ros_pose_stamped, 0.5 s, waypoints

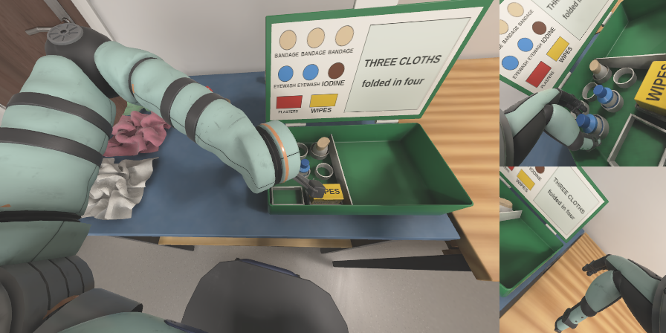R 451 -400 992, 0 0 -100, 98 18 0, 81, tips 13 -10 103, 18 88 105, 3 89 105. L 431 20 864, 1 0 -100, -100 9 -1, 44, tips 13 -11 104, 18 -67 106, 3 -68 106. Base. Head 14 43. Camera 221 19 1211, 48 18 -86, 24 -97 -7
right_pose: {position: {x: 0.4510, y: -0.4004, z: 0.9921}, orientation: {x: 0.641, y: 0.767, z: -0.001, w: 0.000}}
right_gripper: {position: 0.0806}
right_thumb: {thumb_x: 0.0131, thumb_y: -0.0102, thumb_z: 0.1033}
right_index: {index_x: 0.0180, index_y: 0.0880, index_z: 0.1046}
right_middle: {middle_x: 0.0034, middle_y: 0.0894, middle_z: 0.1055}
left_pose: {position: {x: 0.4306, y: 0.0203, z: 0.8636}, orientation: {x: -0.674, y: 0.738, z: -0.003, w: 0.001}}
left_gripper: {position: 0.0443}
left_thumb: {thumb_x: 0.0127, thumb_y: -0.0108, thumb_z: 0.1044}
left_index: {index_x: 0.0177, index_y: -0.0672, index_z: 0.1056}
left_middle: {middle_x: 0.0034, middle_y: -0.0680, middle_z: 0.1056}
base: {forward: 0.0000, left: 0.0000, turn_left: 0.000}
head: {pan: 0.249, tilt: 0.749}

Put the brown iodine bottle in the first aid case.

right_pose: {position: {x: 0.4508, y: -0.4006, z: 0.9922}, orientation: {x: 0.641, y: 0.767, z: -0.001, w: 0.000}}
right_thumb: {thumb_x: 0.0132, thumb_y: -0.0102, thumb_z: 0.1039}
right_index: {index_x: 0.0180, index_y: 0.0891, index_z: 0.1049}
right_middle: {middle_x: 0.0034, middle_y: 0.0889, middle_z: 0.1054}
left_pose: {position: {x: 0.4331, y: 0.0346, z: 0.9245}, orientation: {x: -0.658, y: 0.753, z: -0.002, w: 0.002}}
left_gripper: {position: 0.0473}
left_thumb: {thumb_x: 0.0127, thumb_y: -0.0087, thumb_z: 0.1044}
left_index: {index_x: 0.0177, index_y: -0.0694, index_z: 0.1056}
left_middle: {middle_x: 0.0034, middle_y: -0.0700, middle_z: 0.1056}
base: {forward: -0.0002, left: 0.0001, turn_left: 0.000}
